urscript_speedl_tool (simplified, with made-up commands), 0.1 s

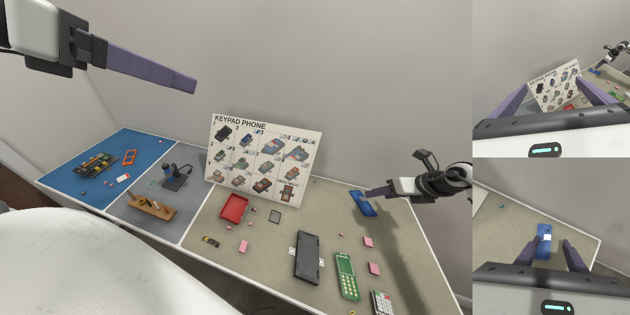R 534 504 339, 3 90 43, 100 0 -6, 61. L -127 84 315, 60 50 62, 71 3 -71, 128. Base. Head 29 43. Camera 573, 0 68 73, 100 0 0

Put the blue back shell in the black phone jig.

right: speedl(in_tool([-0.015, -0.055, 0.027, 0.00, -0.07, -0.16]), a=5)
right: rq_move(134)
left: speedl(in_tool([0.000, 0.000, 0.000, 0.00, 0.00, 0.00]), a=5)
left: rq_move(0)
set_base([0.000, 0.000, 0.00])
set_head([0.00, 0.00])
